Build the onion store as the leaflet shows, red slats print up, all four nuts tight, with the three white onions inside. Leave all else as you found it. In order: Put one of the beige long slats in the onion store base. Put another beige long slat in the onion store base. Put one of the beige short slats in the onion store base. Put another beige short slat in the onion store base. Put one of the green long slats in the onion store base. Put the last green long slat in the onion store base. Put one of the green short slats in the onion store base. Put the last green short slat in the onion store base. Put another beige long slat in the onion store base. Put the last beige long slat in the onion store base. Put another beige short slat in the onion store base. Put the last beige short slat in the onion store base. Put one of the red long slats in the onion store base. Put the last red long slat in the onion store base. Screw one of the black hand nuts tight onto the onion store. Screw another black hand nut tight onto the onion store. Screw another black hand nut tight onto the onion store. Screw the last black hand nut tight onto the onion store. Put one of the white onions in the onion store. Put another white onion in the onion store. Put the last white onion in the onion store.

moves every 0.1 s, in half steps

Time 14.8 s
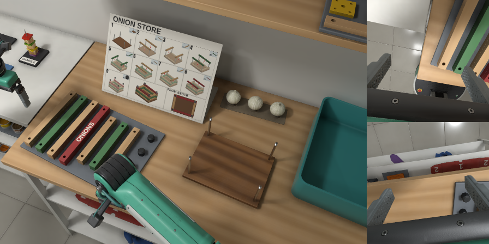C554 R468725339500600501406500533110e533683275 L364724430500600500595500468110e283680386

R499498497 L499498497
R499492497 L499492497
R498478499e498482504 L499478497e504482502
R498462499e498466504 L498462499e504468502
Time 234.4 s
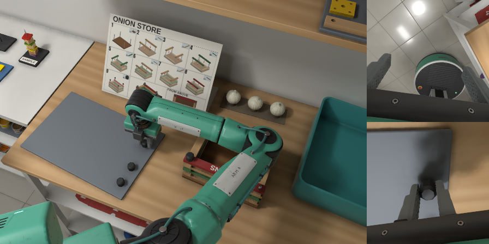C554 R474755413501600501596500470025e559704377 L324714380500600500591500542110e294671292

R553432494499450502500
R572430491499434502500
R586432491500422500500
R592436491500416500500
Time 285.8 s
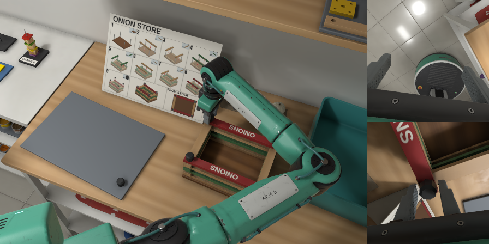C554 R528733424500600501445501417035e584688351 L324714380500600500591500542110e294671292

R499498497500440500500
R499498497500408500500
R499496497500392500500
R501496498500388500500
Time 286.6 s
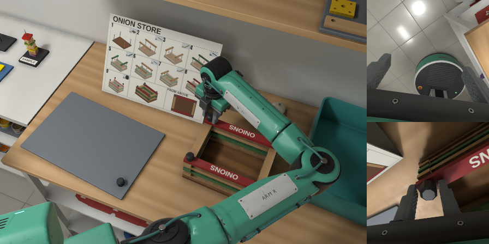C554 R528733424501600500577500436033e584688351 L324714380500600500591500542110e294671292

R499496497501388503500
R499498497500388500500
R499498497500388500500
R499498497500388500500
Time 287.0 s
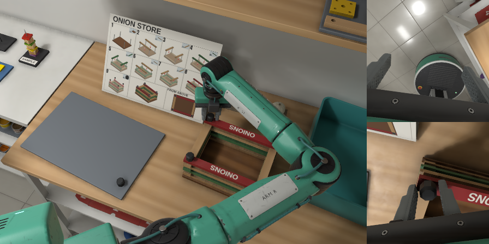C554 R528733424500600500599500512033e584688351 L324714380500600500591500542110e294671292

R499496497502386501500
R499496497501386503500
R499496497499388502500
R499498497500388500500
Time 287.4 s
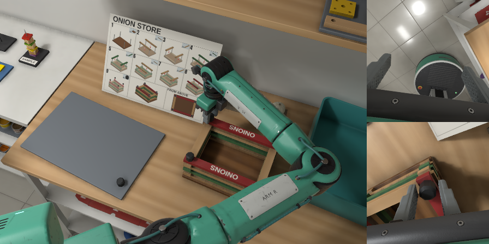C554 R528732424500600500560500580033e584688351 L324714379500600500591500542110e294671292

R499498497500388500500
R499498497500386500500
R499498497502386501500
R499498497502388501500
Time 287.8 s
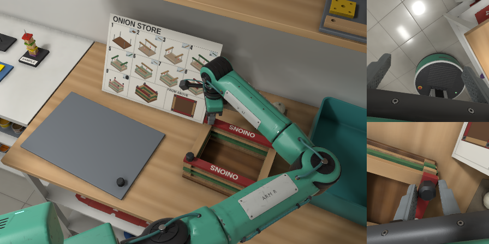C554 R528733424500600501482499598033e584688351 L324714380500600500591500542110e294671292

R499496497500388500500
R499496497500388500500
R499498497499388502500
R500498496499388502500
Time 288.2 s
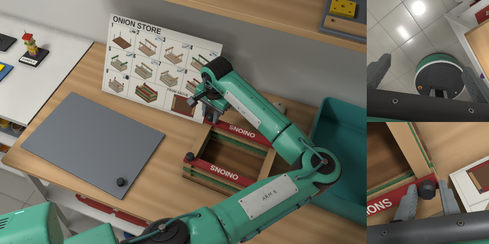C554 R528733424500600500423500564033e584688351 L324714380500600500591500542110e294671292

R499498497500386500500
R499498497500386500500
R499498497500388500500
R499498497500396500500
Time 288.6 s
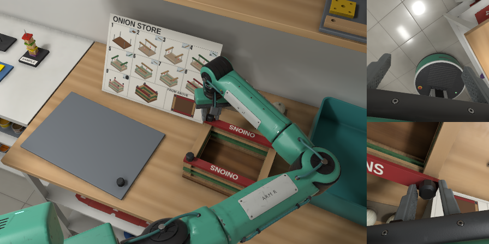C554 R528733424500600500401500487033e584688351 L324714380500600500591500542110e294671292

R499496497500432500500
hold
hold
R499498497502500501500
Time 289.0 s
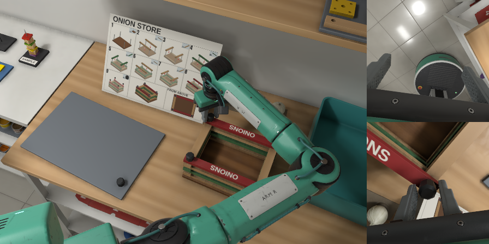C554 R528733424500600500409500459033e584688351 L324714380500600500591500542110e294671292

hold
R500498496500500500500
R499498497500502500467
R499498497500508500500
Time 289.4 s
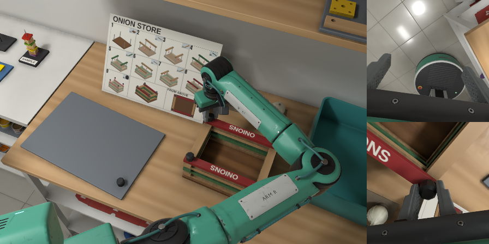C554 R528733424500600500409500459025e584688351 L324714380500600500591500542110e294671292

R500498496500520500500
R500498496500556500500
R500498496500592500500
R500498496501610498500
